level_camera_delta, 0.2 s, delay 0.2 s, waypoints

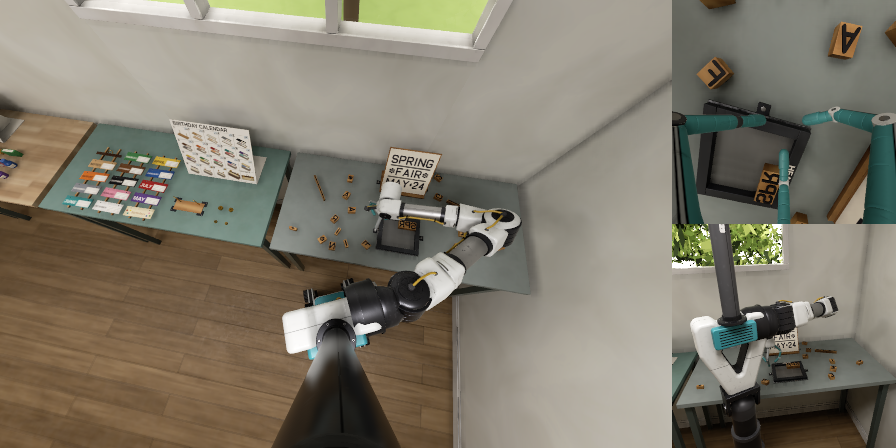R 214 1073 438, 0 100 1, 39 -1 92, 57, tips 0 -35 180, 30 18 180, -30 17 180. Base. Camera 1124, 0 93 36, 100 1 0

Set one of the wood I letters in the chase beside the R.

R430500480499402500499t500500500i500500500m499501500 B500500500
